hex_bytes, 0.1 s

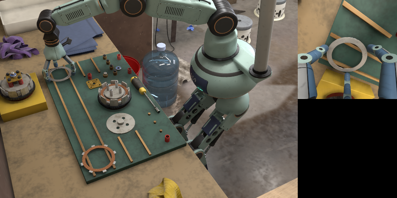R -400 900 1179, 0 100 0, 43 0 -90, 107, tips 0 -61 147, 54 31 147, -54 31 147. Base. Camera 940, 0 67 74, 100 0 0

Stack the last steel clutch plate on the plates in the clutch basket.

8008008008008008003DB800800800800800800800800800800800800
